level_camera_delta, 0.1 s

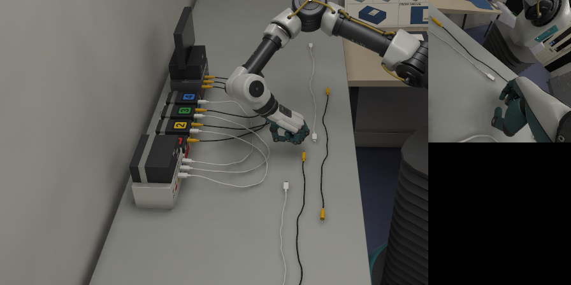R 136 943 1182, 0 100 2, 100 0 -9, 8, tips 17 30 106, 18 63 108, 6 44 74, -10 40 66, -21 39 59. Base. Camera 1815, -5 62 79, 100 8 0

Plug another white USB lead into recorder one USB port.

R501500502500500500499t500500500i500500500m500500499r500500500l500500500 B509507500
